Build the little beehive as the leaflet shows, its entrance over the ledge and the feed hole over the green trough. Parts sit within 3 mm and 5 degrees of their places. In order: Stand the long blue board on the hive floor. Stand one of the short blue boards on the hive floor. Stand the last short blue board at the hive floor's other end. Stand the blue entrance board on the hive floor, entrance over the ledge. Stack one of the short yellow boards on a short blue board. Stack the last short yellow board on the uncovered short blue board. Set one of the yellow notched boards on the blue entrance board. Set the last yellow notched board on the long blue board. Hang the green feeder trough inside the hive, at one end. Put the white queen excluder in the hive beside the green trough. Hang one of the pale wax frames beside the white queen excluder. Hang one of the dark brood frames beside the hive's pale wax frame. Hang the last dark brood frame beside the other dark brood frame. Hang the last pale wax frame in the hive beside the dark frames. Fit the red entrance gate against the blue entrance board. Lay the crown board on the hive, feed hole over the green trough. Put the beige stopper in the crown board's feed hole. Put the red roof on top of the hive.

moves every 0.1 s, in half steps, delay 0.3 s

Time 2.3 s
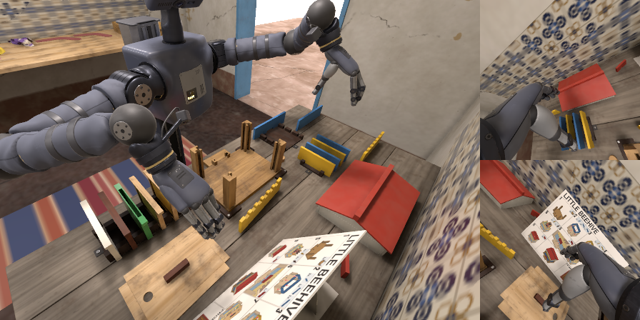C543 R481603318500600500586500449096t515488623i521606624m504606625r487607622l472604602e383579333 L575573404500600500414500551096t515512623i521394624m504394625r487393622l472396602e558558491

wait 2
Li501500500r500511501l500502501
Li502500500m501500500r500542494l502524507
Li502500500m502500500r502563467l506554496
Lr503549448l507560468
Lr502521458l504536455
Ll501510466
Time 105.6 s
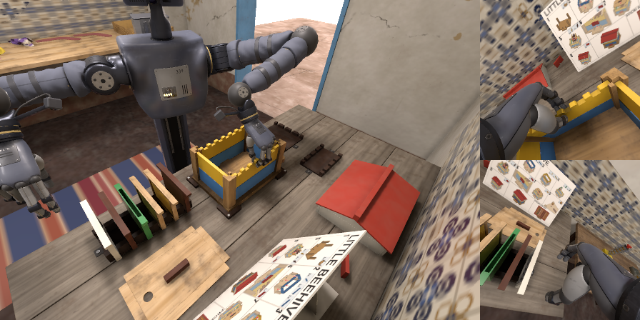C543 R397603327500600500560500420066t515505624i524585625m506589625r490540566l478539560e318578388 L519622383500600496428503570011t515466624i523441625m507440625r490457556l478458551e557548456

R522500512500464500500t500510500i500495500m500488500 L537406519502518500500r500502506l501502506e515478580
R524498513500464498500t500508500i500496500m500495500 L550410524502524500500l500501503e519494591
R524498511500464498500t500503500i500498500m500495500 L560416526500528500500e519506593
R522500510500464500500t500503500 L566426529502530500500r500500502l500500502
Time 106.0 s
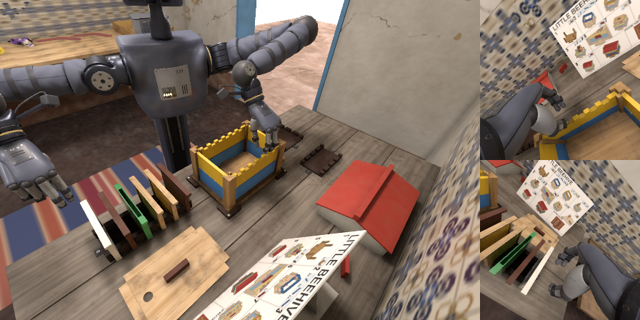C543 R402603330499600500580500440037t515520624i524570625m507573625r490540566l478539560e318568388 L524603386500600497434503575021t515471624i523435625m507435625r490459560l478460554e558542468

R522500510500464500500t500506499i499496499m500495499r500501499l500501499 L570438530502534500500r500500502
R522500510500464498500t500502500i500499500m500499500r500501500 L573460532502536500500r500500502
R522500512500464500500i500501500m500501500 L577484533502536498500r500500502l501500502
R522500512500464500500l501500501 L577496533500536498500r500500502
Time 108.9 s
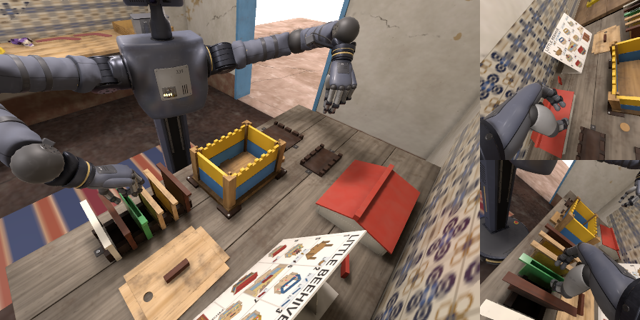C543 R427622342500600500572500570028t515525624i524568625m507569625r490541566l479539560e350550363 L574584408500600500510500599021t515471624i523435625m507435625r490460566l479461559e565561505

hold
hold
Rt500504500i500496500m500496500
Rt500505500i500490500m500495500
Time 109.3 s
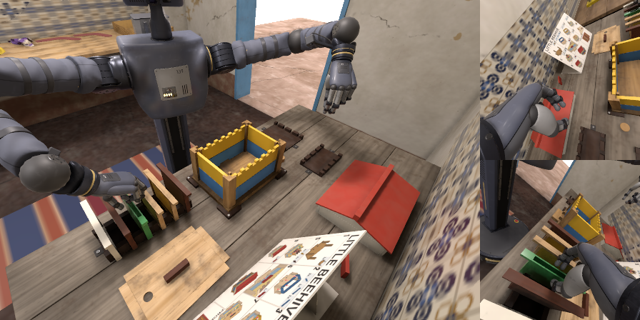C543 R428627342500600500572500570028t515525624i524568625m507569625r490541566l479539560e351552362 L574584408500600500510500599021t515471624i523435625m507435625r490460566l479461559e565561505

Ri500496500m500495500
Rt500504500i500495500m500495500
Rt500504500m500495500
Rt500504500
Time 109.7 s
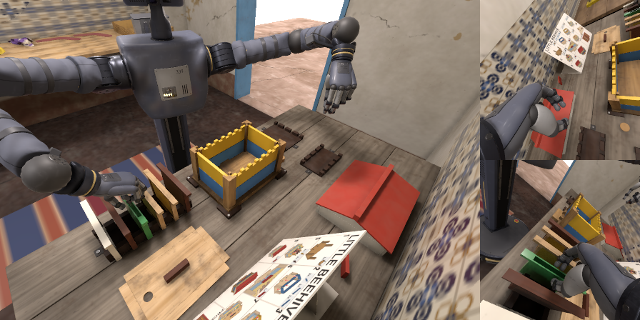C543 R428627342500600500572500570019t515529624i524562625m507564625r490541566l479539560e351552362 L574584408500600500510500599021t515471624i523435625m507435625r490460566l479461559e565561505

Rt500502499m500499499l500500499
Rt501507497i499497498m499497498r500500497l500500498
Rt501512496i499494498m499495497l500500497
Rr500500497
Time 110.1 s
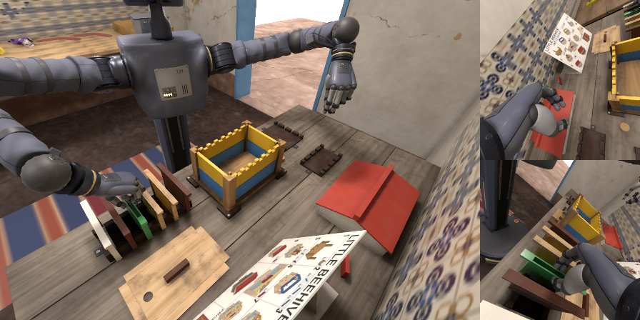C543 R428627342500600500572500570014t515532625i524560626m507560626r490541566l479539560e351552362 L574584408500600500510500599021t515471624i523435625m507435625r490460566l479461559e565561505

R500498500r500500497l501500498
R500488500i499494498l501501498
R500474500r500500497l500500498
R500444500l500500498
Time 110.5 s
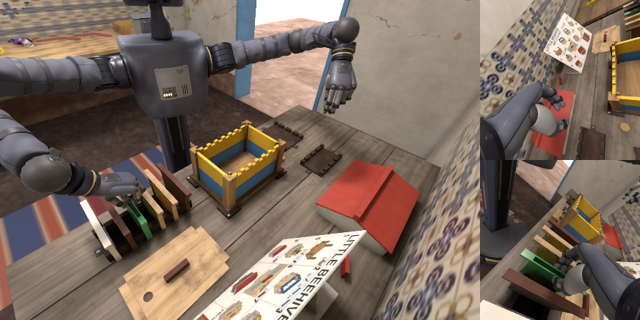C543 R428627342500600500572500570012t515533624i524560625m506560625r490541563l479540557e351552362 L574584408500600500510500599021t515471624i523435625m507435625r490460566l479461559e565561505

R500414502r500500497l500500498
R503396505
R512394510r499501497l500501498
R530402522
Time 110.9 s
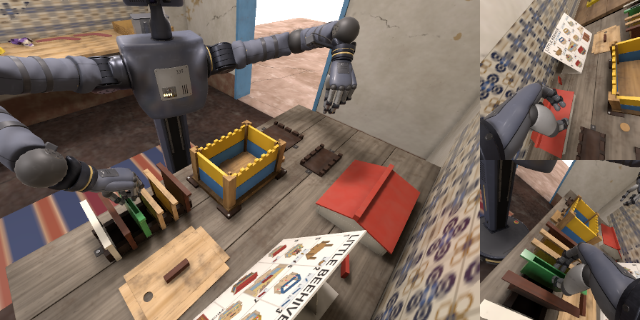C543 R428618342500600500572500570012t515533624i524559625m506560625r491541560l479540554e349548364 L574584407500600500510500599021t515471624i523435625m507435625r490460566l479461559e565561505

R548414538
R564430549r500501499l500501499e533468500
R575448557e540476493
R580472562e545486486
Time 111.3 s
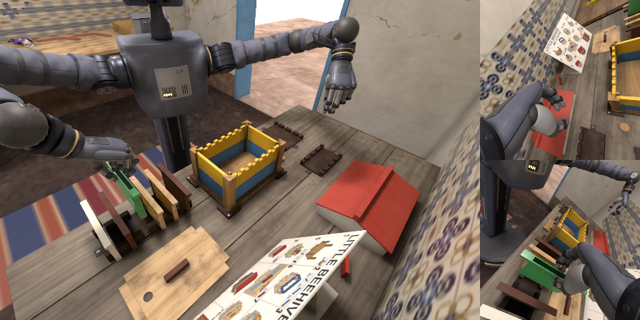C543 R432596346500600500572500570012t515533624i524559625m506560625r490541557l479541552e352539367 L574584408500600500510500599021t515471624i523435625m507435625r490460566l479461559e565561505

R583492567e550498481
R585500567e557498480
R587500567e564490486
R587500567e570494487
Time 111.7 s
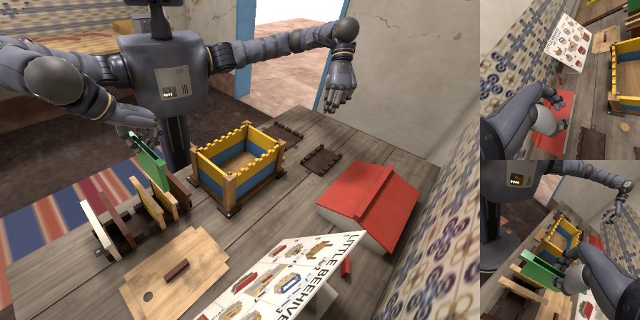C543 R449587359499600500572501570012t515533624i524559625m506560625r490542556l478542551e362536364 L574584408500600500510500599021t515471624i523435625m507435625r490460566l479461559e565561505

R581500564e569498489
R562500548e554514484
R540500534500498498500e539560465
R525500519e526586458
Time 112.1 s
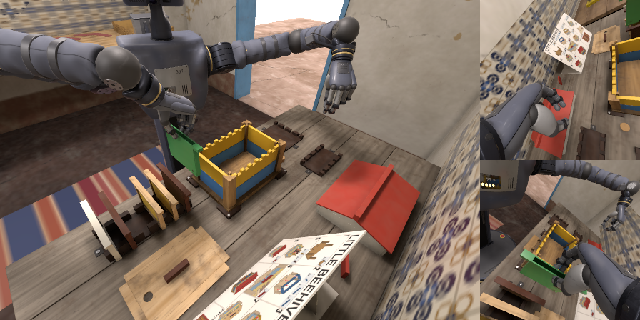C543 R468587374499600500572501570012t515533624i524559625m506560625r490542556l478542551e377534361 L574584408500600500510500599021t515471624i523435625m507435625r490460566l479461559e565561505

R509500504500502498500e513556476
R502498500
hold
hold
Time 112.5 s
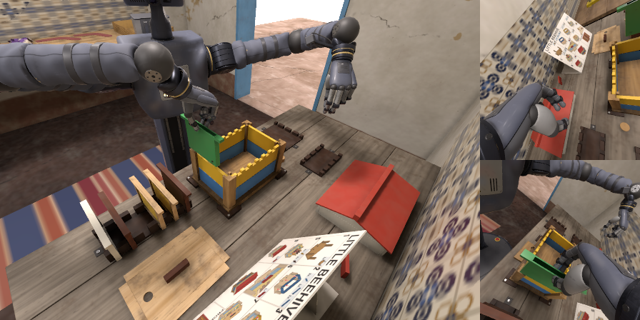C543 R477587380500600500571500570012t515533624i524559625m506560625r490542556l478542551e384547355 L574584408500600500510500599021t515471624i523435625m507435625r490460566l479461559e565561505

hold
hold
hold
hold
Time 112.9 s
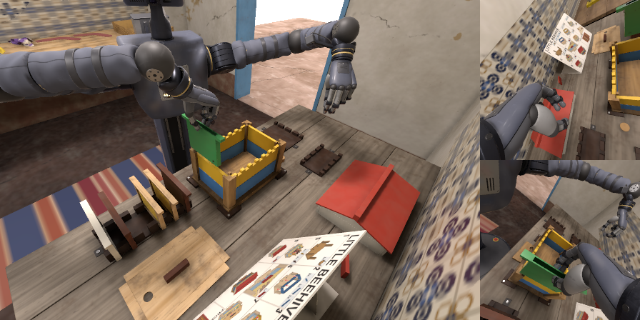C543 R477587381500600500572500570012t515533624i524559625m506560625r490542556l478542551e383547355 L574584408500600499510501599021t515471624i523435625m507435625r490460566l479461559e565561505

B500500505
B500500515
B500500529
R502482500495500497500e500500500 L503500505 B500500542
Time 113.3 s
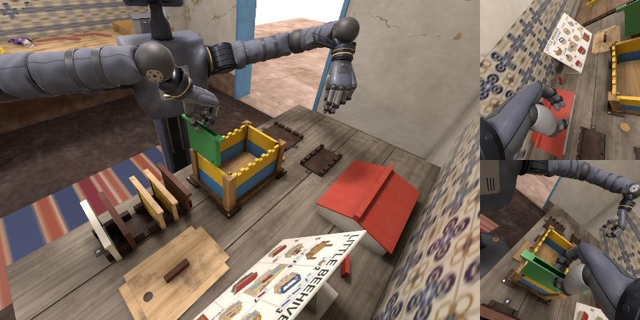C543 R477587380500600500572500570012t515533624i524559625m506560625r490542556l478542551e384547354 L574584408500600500510500599021t515471624i523435625m507435625r490460566l479461559e564561506

R501498502500500500500e500500500 B500500554
R501510504 B500500562
R504464501492500493500e502498501 L499500502 B500500568
R499498502500500500500e500500500 B500500572
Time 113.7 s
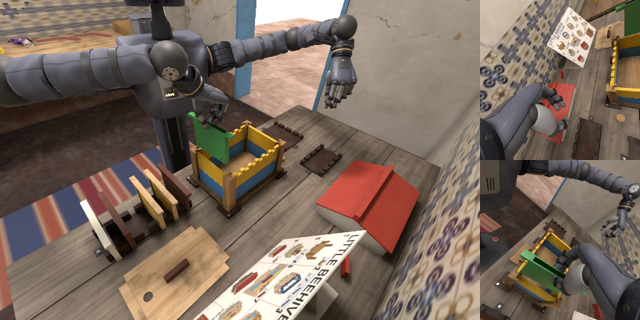C543 R486585385502600498564500577012t515533624i524559625m506560624r490542556l478542551e398547350 L580584423500600500500500600021t515471624i523435625m507435625r490460566l479461559e560561522

B500500573
R501464498491500491500t500511497i499494498m500496499r500501499e500498500 L499500502 B500500572
R501498498500500500500e500498500 B501500568
R494534501 B501500562
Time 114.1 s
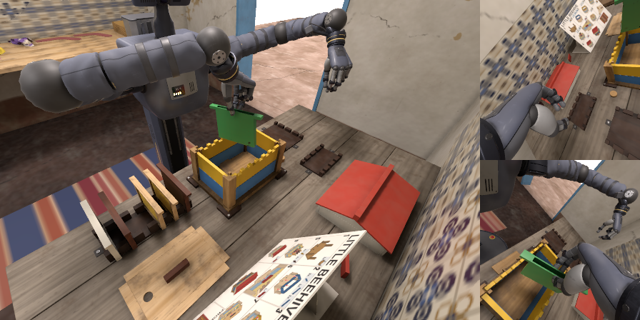C543 R503587400500600500547500589012t515533624i524559625m506560624r490542556l478542551e426547347 L588584457500600500479500598021t515471624i523435625m507435625r490460566l479461559e546561550

R501478496495500494500e500500500 B500500553
R500498497500500500500e498500499 L501498496 B500500541
Re500502500 B501500529
R499498499500500500500e500502500 B500500517
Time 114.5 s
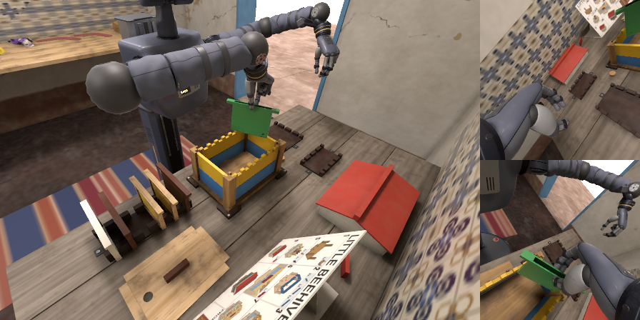C543 R517586417501600499527500596012t514533624i524559625m506561625r490543556l478542551e451547349 L588584490500600499459501591021t515471624i523435625m507435625r490460566l479461559e529561572

R501500496500500500500e499500499 L501500493
Re499500499
R497506497501500501500
R499498499
